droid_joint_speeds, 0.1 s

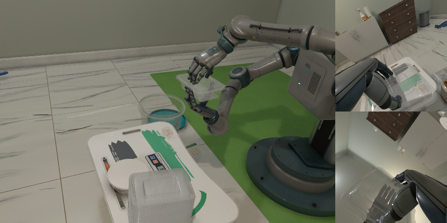R joints 61 12 90 68 120 -96 -10, 613 29 548, 1 -7 100, 95 31 1, 93, tips 14 -11 122, 21 101 120, 4 100 123, -12 102 121, -29 103 97. L joints 137 22 58 89 78 73 -115, 618 21 589, 8 -22 -97, -95 -32 -1, 58, tips 14 -10 122, 21 -83 123, 4 -83 123, -13 -84 119, -27 -85 106. Torso joints 246. Camera 902 923 1002, -16 -84 -52, -99 15 6

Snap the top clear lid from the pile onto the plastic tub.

[0.00, 0.00, 0.00, 0.00, 0.00, 0.00, 0.00, 0.13, 0.000, 0.000, 0.000, 0.000, 0.000, 0.000, 0.000, 0.000, 0.000, 0.000, 0.000, 0.000, 0.000, 0.000, 0.000, -0.01, -0.01, 0.01, -0.02, 0.03, 0.02, -0.08, 0.38, 0.000, 0.000, 0.000, 0.000, 0.000, 0.000, 0.000, 0.000, 0.000, 0.000, 0.000, 0.000, 0.000, 0.000, 0.000, 0.000]
